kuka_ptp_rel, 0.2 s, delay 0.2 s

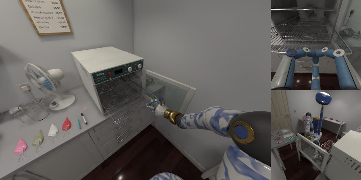R joints -1 20 19 129 117 52 -34, 485 328 198, 37 90 -25, 76 -45 -48, 0, tips 0 -8 133, 6 3 133, -6 3 134. Torso joints 497. Base. Head 28 37. Camera 17 191 686, 71 38 -60, 47 -88 0

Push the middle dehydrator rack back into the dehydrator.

PTP_REL {A1 -3.47, A2 3.48, A3 0.99, A4 -5.82, A5 2.33, A6 -4.04, A7 -0.15}
SET_middle({middle_x -1.2, middle_y 0.5, middle_z -0.1})
